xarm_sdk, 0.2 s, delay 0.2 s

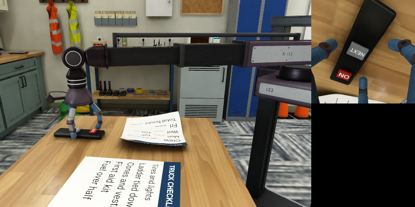R 830 -431 925, 0 0 -100, -79 -61 0, 94, tips 0 -56 147, 47 27 147, -48 28 147. Camera 1148 289 1260, -65 -69 -31, -73 68 1
arm.set_servo_cartesian([829.6, -431.0, 924.9, -179.7, -0.1, -52.3])
arm.set_gripper_position(563)
arm.move_thumb(0.0, -55.6, 146.8)
arm.move_index(47.2, 27.1, 147.1)
arm.move_middle(-47.8, 27.6, 146.5)

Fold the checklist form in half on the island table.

arm.set_servo_cartesian([829.5, -431.1, 961.4, -179.7, -0.1, -52.3])
arm.set_gripper_position(566)
arm.move_thumb(0.0, -55.3, 146.8)
arm.move_index(47.6, 27.2, 147.1)
arm.move_middle(-48.2, 27.7, 146.5)
